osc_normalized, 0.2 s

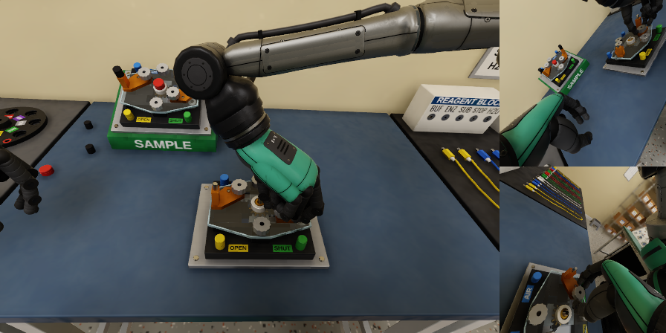R 379 -149 82, -3 -2 -100, -61 -79 3, 30, tips 15 25 124, 24 69 125, 7 69 125, -10 40 62, -21 39 57. L 427 205 109, 0 0 -100, -77 64 0, 21, tips 15 -28 125, 24 -65 126, 6 -64 126, -10 -40 66, -22 -39 60. Base. Head -16 32. Camera 175 -23 379, 69 -23 -69, -26 -96 6

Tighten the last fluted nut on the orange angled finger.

[0.000, 0.000, -0.003, -0.002, -0.002, 0.006, 0.38, 0.000, 0.000, 0.000, 0.000, 0.000, 0.000, 0.000, 0.000, 0.000, 0.000, -0.001, 0.008, -0.002, 0.000, 0.008, 0.000, 0.000, 0.000, 0.000, 0.000, 0.000, 0.55, 0.000, 0.000, 0.000, 0.000, 0.000, 0.000, 0.000, 0.000, 0.000, 0.000, 0.000, 0.000, 0.000, 0.000, 0.000, 0.000, 0.000, 0.000, 0.000, 0.000]
